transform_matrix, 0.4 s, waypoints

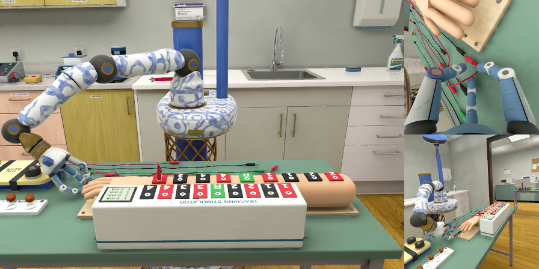R 476 -300 832, 6 73 -68, -5 -68 -73, 24, tips 0 -20 147, 17 10 147, -17 10 146. Base. Camera 1327 74 1297, -94 -1 -34, -1 100 -2
matrix: 0.997 -0.047 0.058 0.476 -0.075 -0.682 0.728 -0.300 0.005 -0.730 -0.683 0.832; gripper: 0.024; thumb: 0.000 -0.020 0.147; index: 0.017 0.010 0.147; middle: -0.017 0.010 0.146
base: 0.000 0.000 0.000

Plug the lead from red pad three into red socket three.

matrix: 1.000 -0.008 0.016 0.480 -0.018 -0.683 0.730 -0.281 0.005 -0.731 -0.683 0.825; index: 0.018 0.010 0.147; middle: -0.018 0.010 0.147
